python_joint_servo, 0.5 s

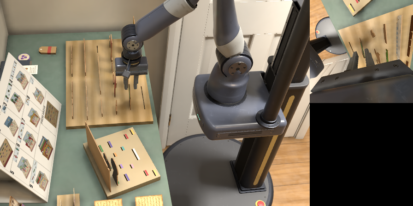R joints 2 25 106 0 49 88, 421 -13 129, 0 0 -100, 100 -1 0, 22. Torso joints 498. Base. Camera 561 1105 1283, -14 -66 -74, -99 14 6
arm.servo_j([0.036, 0.437, 1.851, -0.002, 0.851, 1.544])
arm.gripper.move(0.022)
torso.move(0.498)
base.move(0.000, 0.000, 0.000)

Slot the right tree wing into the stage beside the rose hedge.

arm.servo_j([0.036, 0.479, 1.869, -0.002, 0.789, 1.544])
